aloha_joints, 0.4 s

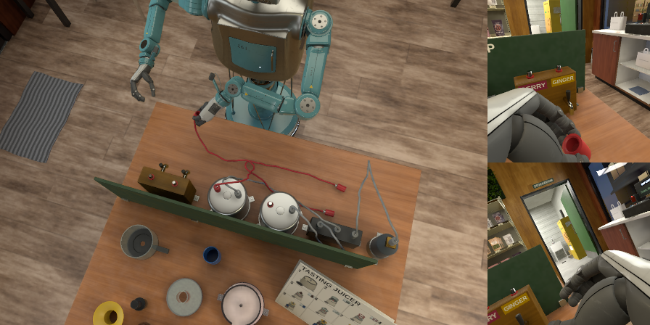R joints -43 46 29 126 -8 -2 131, 413 -382 978, 69 66 -29, 72 -67 18, 31, tips 15 24 125, 21 69 125, 4 70 126. L joints 78 12 -87 110 29 -64 110, 441 -149 975, -6 -61 -79, -99 12 -2, 17, tips 16 -28 125, 22 -61 126, 4 -59 125. Torso joints 298. Base. Camera 1039 300 2409, -30 -14 -94, -29 96 -5
[1.370, 0.206, -1.510, 1.911, 0.512, -1.121, 1.928, 0.18, 0.016, -0.028, 0.125, 0.022, -0.061, 0.126, 0.004, -0.059, 0.125, -0.759, 0.801, 0.509, 2.206, -0.140, -0.031, 2.280, 0.32, 0.015, 0.024, 0.125, 0.021, 0.069, 0.125, 0.004, 0.070, 0.126, 0.298, 0.000, 0.000, 0.000]

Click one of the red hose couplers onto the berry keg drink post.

[1.483, 0.140, -1.624, 1.781, 0.654, -1.211, 1.732, 0.02, 0.017, -0.042, 0.121, 0.021, -0.049, 0.122, 0.005, -0.058, 0.125, -0.776, 0.941, 0.446, 2.279, -0.244, -0.338, 2.243, 0.32, 0.016, 0.024, 0.124, 0.021, 0.069, 0.125, 0.004, 0.071, 0.126, 0.297, 0.000, 0.000, 0.000]
